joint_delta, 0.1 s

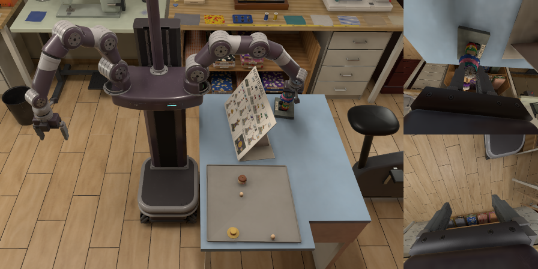R joints 43 7 39 94 0 40 -43, 322 -431 249, 0 0 -100, 0 100 0, 94. L joints 91 38 42 55 -36 46 105, -43 681 167, -42 7 -90, -17 -99 0, 29. Torso joints 813. Base. Camera 1305 183 1374, -66 2 -75, 1 100 1

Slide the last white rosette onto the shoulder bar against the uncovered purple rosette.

L500499500500499499501490 B500500500
